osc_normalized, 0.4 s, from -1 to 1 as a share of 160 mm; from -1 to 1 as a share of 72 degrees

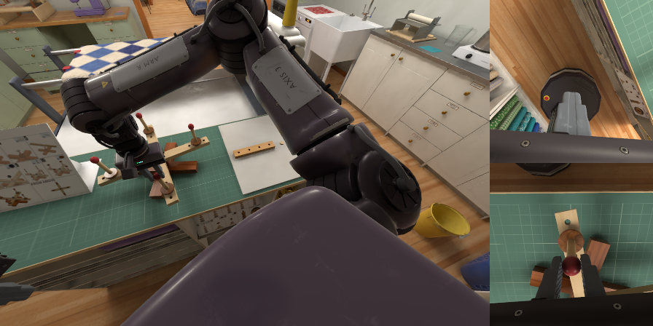R 507 -34 198, 1 0 -100, 35 94 1, 22. L 384 266 263, 0 0 -100, 50 -86 0, 0. Base. Head -44 54. Camera 109 -49 655, 42 -41 -81, -69 -72 0

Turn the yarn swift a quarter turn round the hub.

[-0.018, -0.455, 0.001, 0.000, 0.000, 0.000, 1.00, -0.001, -0.002, 0.001, 0.000, 0.000, 0.000, 1.00, 0.000, 0.000, 0.000, 0.000, 0.000]
